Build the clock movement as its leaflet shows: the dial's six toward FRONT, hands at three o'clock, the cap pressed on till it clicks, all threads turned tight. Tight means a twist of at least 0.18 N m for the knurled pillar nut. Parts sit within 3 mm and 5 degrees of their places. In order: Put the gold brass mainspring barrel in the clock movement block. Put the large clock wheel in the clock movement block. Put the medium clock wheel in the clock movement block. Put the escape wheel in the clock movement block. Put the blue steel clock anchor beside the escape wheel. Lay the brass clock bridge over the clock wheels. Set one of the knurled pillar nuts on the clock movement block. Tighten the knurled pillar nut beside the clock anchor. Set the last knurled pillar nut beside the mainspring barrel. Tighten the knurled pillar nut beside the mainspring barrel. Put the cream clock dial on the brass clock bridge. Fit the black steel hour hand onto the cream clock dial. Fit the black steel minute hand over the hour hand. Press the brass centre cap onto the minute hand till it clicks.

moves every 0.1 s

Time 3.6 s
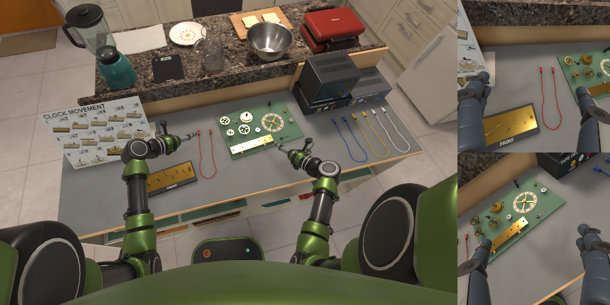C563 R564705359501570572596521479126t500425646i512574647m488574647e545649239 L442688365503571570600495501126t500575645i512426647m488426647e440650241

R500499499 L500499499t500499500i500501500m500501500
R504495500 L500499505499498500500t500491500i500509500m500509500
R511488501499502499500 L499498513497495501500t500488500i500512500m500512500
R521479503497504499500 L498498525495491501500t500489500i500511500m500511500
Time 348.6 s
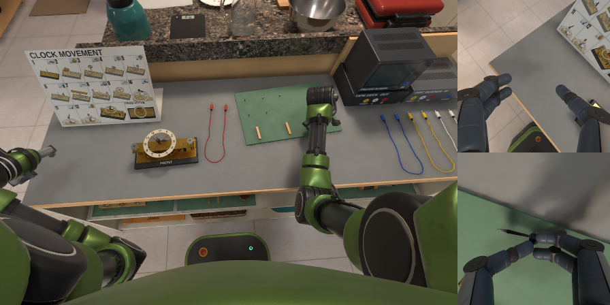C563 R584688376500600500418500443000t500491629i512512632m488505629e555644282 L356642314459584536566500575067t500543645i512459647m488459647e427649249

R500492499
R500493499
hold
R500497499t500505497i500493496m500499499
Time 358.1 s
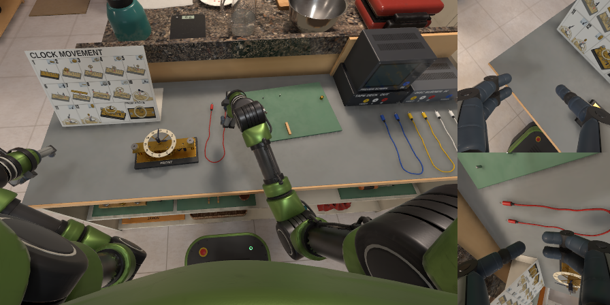C563 R496666377468588534496534406023t500480629i512520631m488519630e544649265 L356642314459584536566500575067t500543645i512459647m488459647e427649249

R569508526502510500500
R569508526501510500500
R569508526500511499500
R569507526500511499500
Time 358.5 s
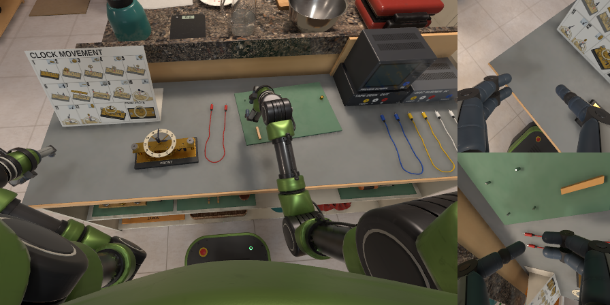C563 R520669387472588539485536408023t500480629i512520631m488519630e547649266 L356642314459584536566500575067t500543645i512459647m488459647e427649249

R569507526499511498500
R569507526498510497500
R569507527496510497500
R569508527495511496500
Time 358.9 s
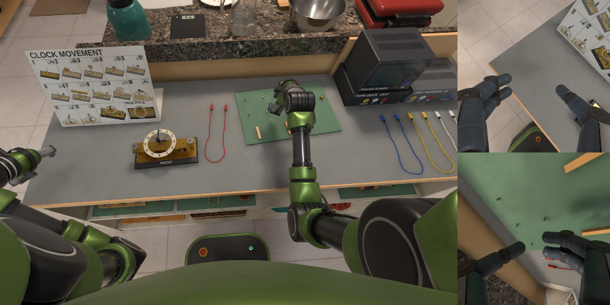C563 R545672396479589539474533409023t500480629i512520631m488519630e551647274 L356642314459584536566500575067t500543645i512459647m488459647e427649249

R569508527494511496500
R569508526492511495500
R569508526490510495500
R568508527489510494500
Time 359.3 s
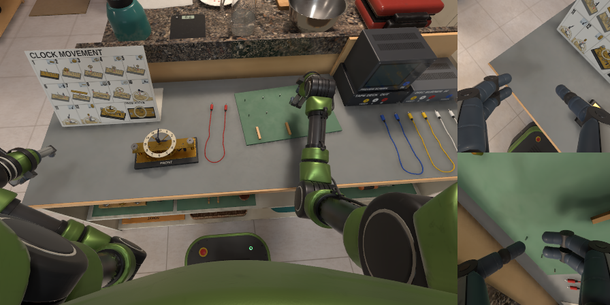C563 R570675406488594532464526411023t500480629i512520631m488519630e556642288 L356642314459584536566500575067t500543645i512459647m488459647e427649249

R567509527487510494500
R565510526485509494500
R558512523484509495500
R548514518484508496500
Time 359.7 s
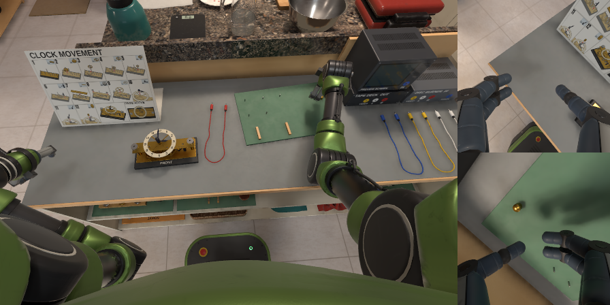C563 R593680415496599516455513412023t500480629i512520631m488519630e565629306 L356642313459584536566500575067t500543645i512459647m488459647e427649249

R532515512486506497500
R518513506488504498500
R506509501
R501503499497501499500
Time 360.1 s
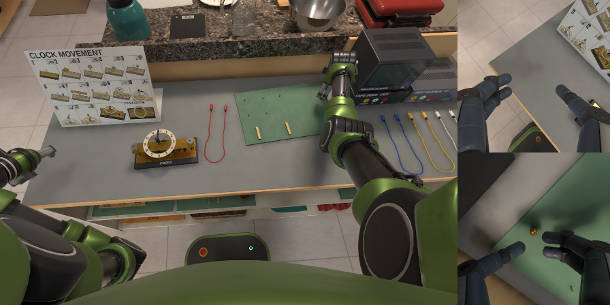C563 R602685418499600501450500413023t500480629i512520631m488519630e570615319 L356642313459584536566500575067t500543645i512459647m488459647e427649248

hold
hold
hold
R500503500
